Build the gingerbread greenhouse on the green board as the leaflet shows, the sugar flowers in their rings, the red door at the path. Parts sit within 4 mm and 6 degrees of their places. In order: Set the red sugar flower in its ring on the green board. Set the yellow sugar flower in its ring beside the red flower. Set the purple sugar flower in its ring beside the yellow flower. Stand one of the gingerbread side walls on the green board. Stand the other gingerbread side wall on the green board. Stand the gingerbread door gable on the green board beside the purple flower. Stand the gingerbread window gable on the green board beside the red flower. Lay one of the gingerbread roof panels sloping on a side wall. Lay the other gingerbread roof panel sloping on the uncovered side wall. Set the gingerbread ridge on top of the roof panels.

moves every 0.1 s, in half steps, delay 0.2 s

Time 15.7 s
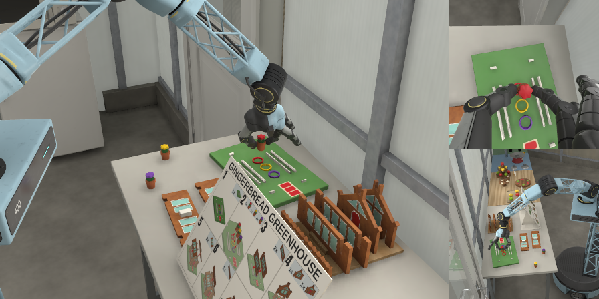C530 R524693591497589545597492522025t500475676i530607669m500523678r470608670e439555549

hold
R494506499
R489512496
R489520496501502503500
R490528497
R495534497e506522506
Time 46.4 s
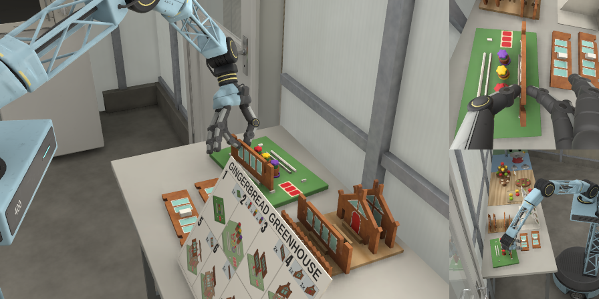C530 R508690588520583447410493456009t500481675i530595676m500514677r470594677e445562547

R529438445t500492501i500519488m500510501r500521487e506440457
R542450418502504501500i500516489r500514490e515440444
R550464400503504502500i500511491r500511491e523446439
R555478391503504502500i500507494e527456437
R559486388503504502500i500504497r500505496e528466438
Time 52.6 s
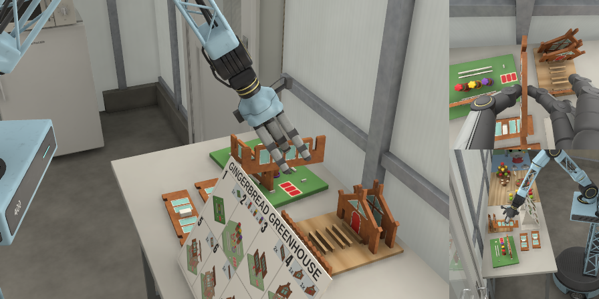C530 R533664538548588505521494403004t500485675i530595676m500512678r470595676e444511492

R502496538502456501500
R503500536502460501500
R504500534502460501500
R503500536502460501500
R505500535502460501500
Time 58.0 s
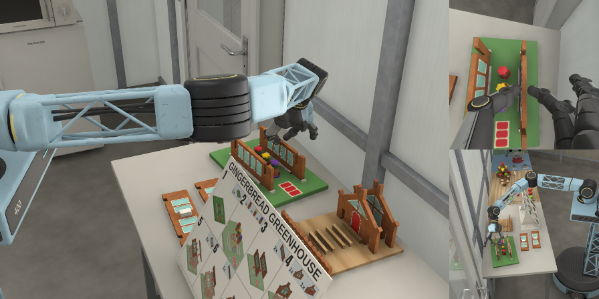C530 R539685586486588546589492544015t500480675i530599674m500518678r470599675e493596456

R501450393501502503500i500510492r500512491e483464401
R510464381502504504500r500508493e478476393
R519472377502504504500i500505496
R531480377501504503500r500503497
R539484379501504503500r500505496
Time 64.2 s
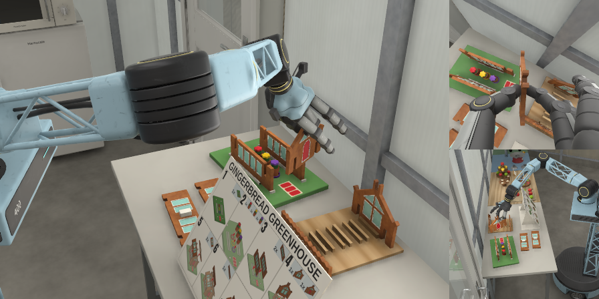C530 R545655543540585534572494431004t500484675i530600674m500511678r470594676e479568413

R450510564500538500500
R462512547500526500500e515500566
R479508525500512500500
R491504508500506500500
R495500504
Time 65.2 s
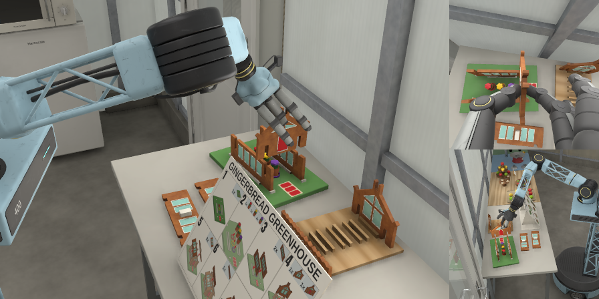C530 R532657560549585519544494410004t500484675i530595676m500511678r470594676e485563437

hold
R500504500
R499508502499500497500
R500514504498500496500
R498520503498500496500
R500530500
R501540498
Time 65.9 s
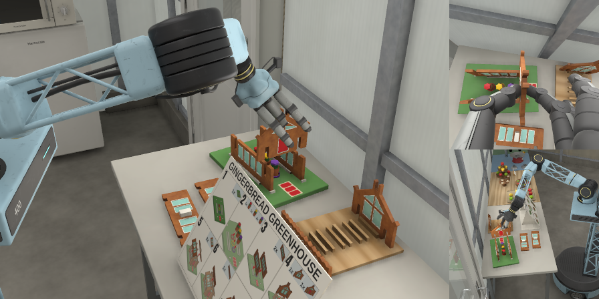C530 R532659561550585518544493410004t500484675i530595676m500511678r470594676e485564439

R501548498
R500552500e511536504
R497552501e512540502
R498550499
R500544500
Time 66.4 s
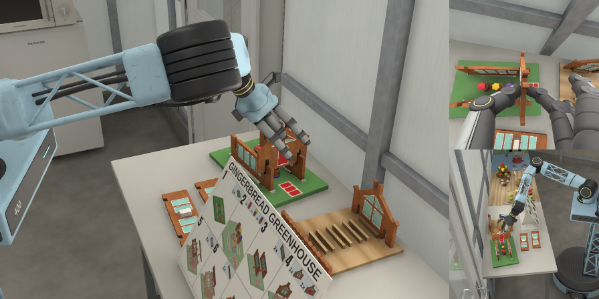C530 R532669561551584518544492410004t500484675i530595676m500511678r470594676e487570441

R499536502
R498526499
R498516499
R498506499
hold
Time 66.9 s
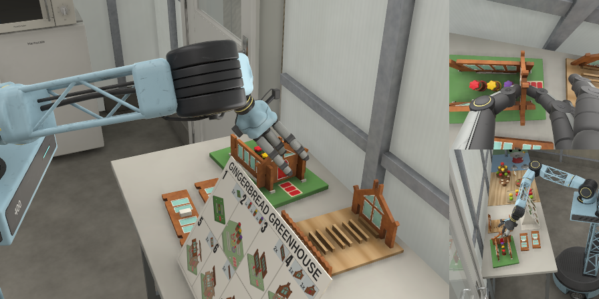C530 R532682561551584518544492410004t500484675i530595676m500511678r470594676e489577442

hold
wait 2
R500500500t500509497m500485494
R500502500t500501500m500499500
Rt500499500m500501500
hold
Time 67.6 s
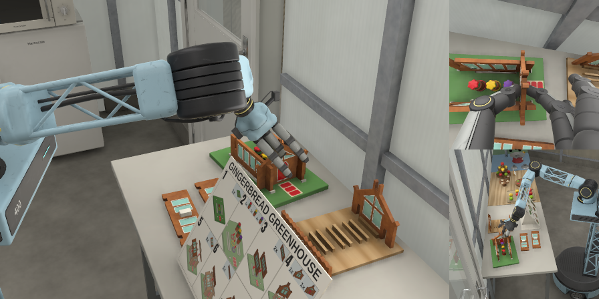C530 R532683561551584518544492410005t500484675i530595676m500512678r470594676e490578442

R500494500t500499499m500500499
R500482500t500499499i500502499m500501499r500502499
R500462500t500495500i500505497m500505500r500506498e495482493
R499446497t500489500i500516491m500511500r500518491
R500428496500502500500t500488500i500517490m500512500r500520489
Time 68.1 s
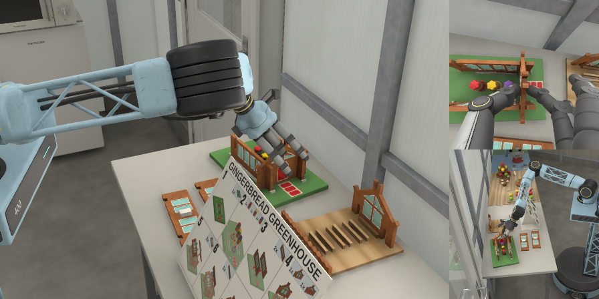C530 R532680561551584518544492410009t500482675i530596676m500514678r470595676e489577442

R499414493500504500500t500488500i500516490m500512500r500518488e482446487
R498406483500514504500t500493500i500514490r500514490e479442488
R503408467499526506500i500511491r500509492e478442490
R511420453497538510500i500508494r500506495
R517438441498548512500
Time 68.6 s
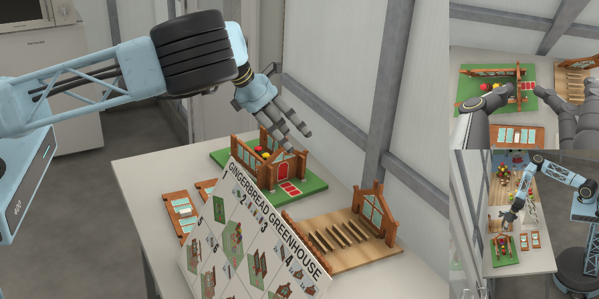C530 R532659558551585514537493407038t500468675i530619662m500529678r470620661e485564439

R529460429498556515500
R540478422498558515500e495492497
R551494423498558515500e503508499
R560506426501560514500e508518502
R569516431503560515500e514528508
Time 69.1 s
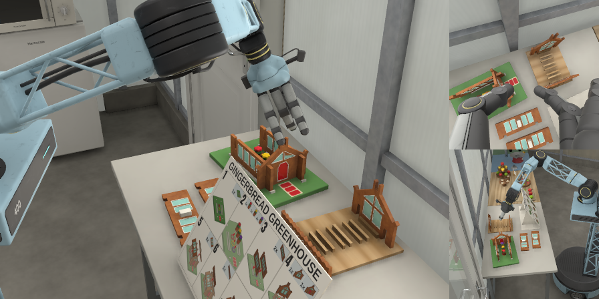C530 R539647540541591491492494400040t500468675i530624657m500530678r470624657e481555437

R573522436504558514500e518538513
R578526443505558512500e519544515
R580530449507558511500e520550521
R581530454508558509500e522554526
R584532458509556508500
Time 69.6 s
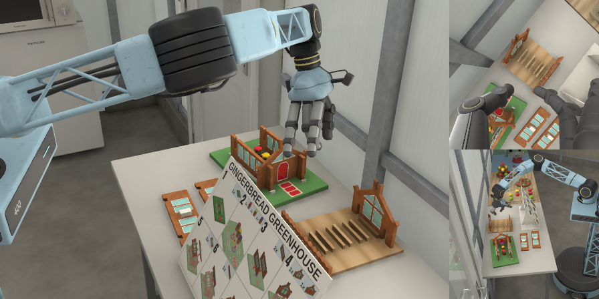C530 R558652522519596478442494419040t500468675i530624657m500530678r470624657e485563439

R583536464510552506500
R583538467509548505500
R579538474507538504500
R572538479504526500500
R553530484501514498500
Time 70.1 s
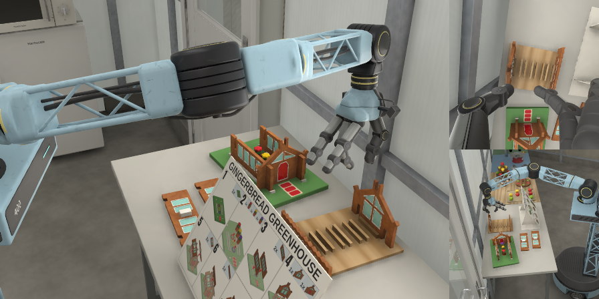C530 R580661512501598482411493456040t500468675i530624657m500530678r470624657e491579448

R533518491
R515510497
R507504499
hold
R502498501501500498500
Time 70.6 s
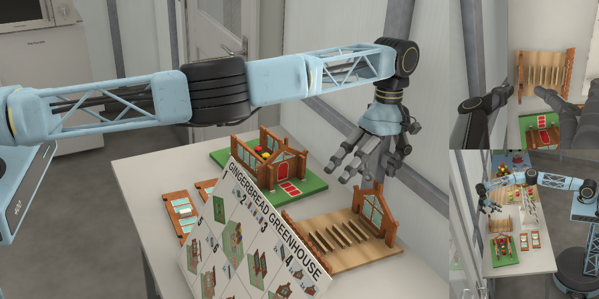C530 R590668509498599484407492464040t500468675i530624657m500530678r470624657e493590460

hold
hold
hold
R499508502t500502500m500497500
R501518503t500504500m500495500
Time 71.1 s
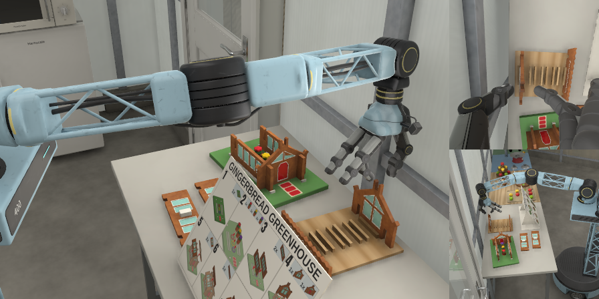C530 R590667509499599484407493464040t500468675i530624657m500530678r470624657e493589459

R501530503
R500538504t500504500m500495500
R501542503t500504500m500495500
R502542501498500499500m500495500
R500538500t500504501m500495500
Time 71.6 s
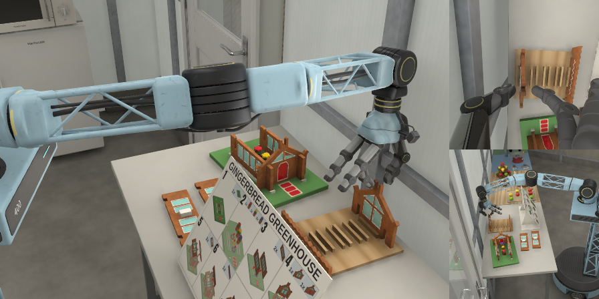C530 R590674510499599484407493464030t500472675i530624657m500525678r470624657e493593460

R498532499m500495500
R501520498t500504500m500495500
R501512498t500505500m500495500
Rt500505500m500495500
Rt500505500m500495500
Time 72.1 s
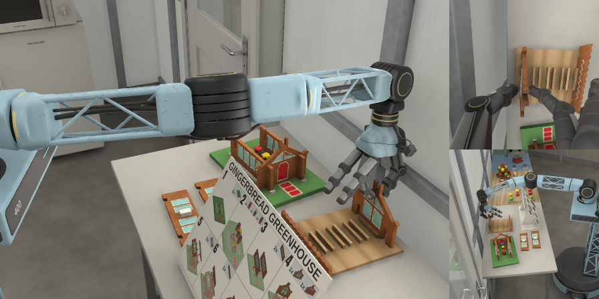C530 R591683510499599483407493464018t500476676i530624657m500517678r470624657e493598461

Rt500505500m500495500
Rt500505500m500495500
Rt500501500m500499500
R500500500t500506497i500498502m500489495r500497502
R500500500t500513494i500494505m500478489r500493506
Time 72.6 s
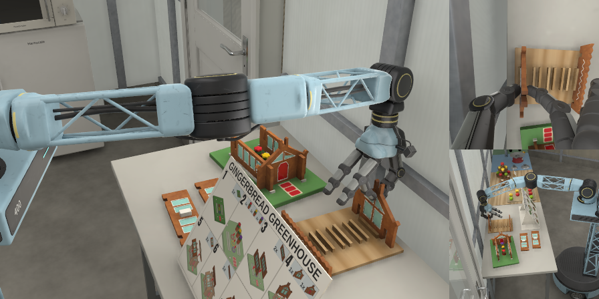C530 R590683510499599483407493464007t500482676i530624657m500512679r470624657e493598461

R500492500t500518491i500493506m500472484r500492506
R500480500i500492506m500473485r500492506
R497462501t500518492i500492506m500473486r500492506
R491446504i500492506r500492505
R478430510500498500500i500492505r500492505
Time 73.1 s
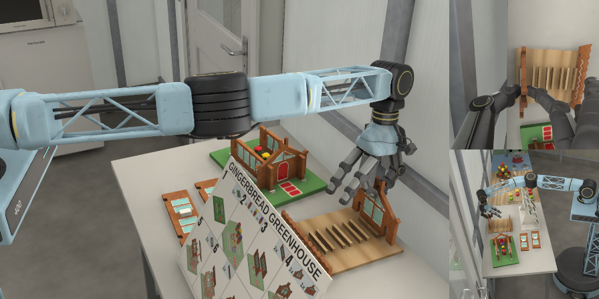C530 R590681510499599483407493464004t500484675i530616664m500510677r470615664e493597461

R460422518500494500500i500492505r500492505
R438422532502486501500i500492505r500492505
R422428541501476503500i500492505r500492505
R412436554499464502500r500491504
R407444562499454502500e483450465
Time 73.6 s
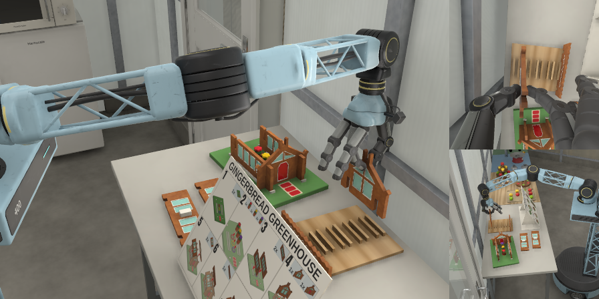C530 R580662516501599484410494457004t500484675i530604672m500511677r470603672e492583453

R405448566501448503500
R408452569501446503500
R411456576501446503500
R412460581501446503500
R417464586501446503500
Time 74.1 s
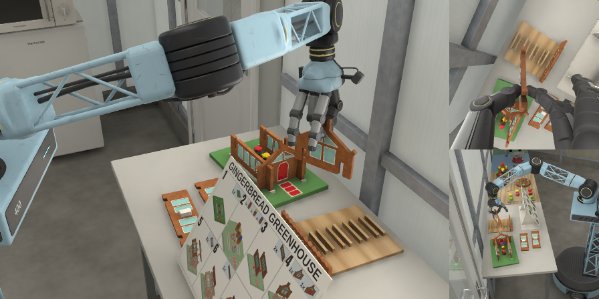C530 R556648532509598485437494422004t500484675i530600675m500511677r470595675e488569446

R419466590501448503500
R424472593501448503500e501492539
R429476597501448503500e503500548
R434484600500448500500e502504557
R438490605500446500500
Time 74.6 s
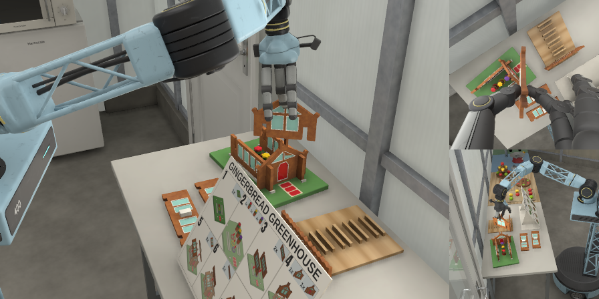C530 R534639556514599491482493402004t500484675i530600675m500511677r470595675e486562452

R446502607502446501500
R455514608502448501500
R464534604502454501500
R470550593500462500500
R482564572500474500500e506550559
